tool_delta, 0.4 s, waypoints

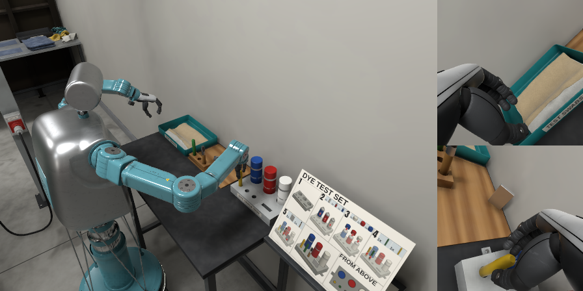R 54 928 1112, 0 100 0, 27 0 96, 34, tips 15 22 124, 21 71 125, 4 71 125. L -376 847 1526, 12 99 7, -85 14 -52, 33, tips 15 -23 124, 21 -71 125, 4 -71 125. Base. Camera 1038, -2 57 82, 100 4 0

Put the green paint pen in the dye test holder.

R500500483500500500499t500500500i500500500m500500500 L500500500500500500501t500501500i500500500m500500500 B500501500
